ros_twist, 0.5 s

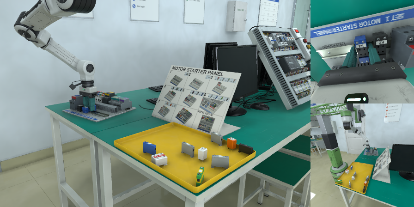R 519 352 35, 0 0 -100, -21 98 0, 37. Base. Camera -68 -880 418, 63 73 -26, 75 -66 0

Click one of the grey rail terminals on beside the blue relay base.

twist: {linear: {x: 0.000, y: -0.002, z: 0.046}, angular: {x: 0.00, y: 0.00, z: 0.00}}
gripper: {position: 0.037}
cmd_vel: {linear: {x: 0.000, y: 0.000}, angular: {z: 0.000}}
